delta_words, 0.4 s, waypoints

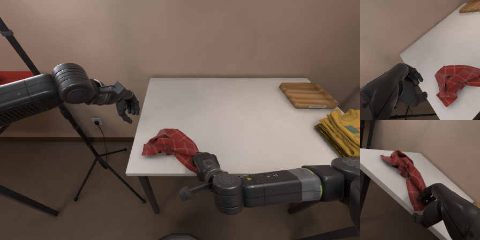R 67 556 271, -8 97 22, -19 -23 95, 34, tips 15 22 124, 21 71 126, 4 72 125, -13 72 122, -28 74 109. L -170 386 392, 17 98 -5, -26 0 -97, 29, tips 15 -25 124, 21 -69 125, 4 -69 126, -12 -70 122, -28 -72 109. Base. Head 0 42. Camera 1348, 0 72 69, 100 0 0

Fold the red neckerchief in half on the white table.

R down 5 tipaway 0 close 1t500500500m501499501r500500500l500499500 L right 0 tipaway 0 open 1t500500500i500500500m500500500r500500500l500500500 B500500500 E499500
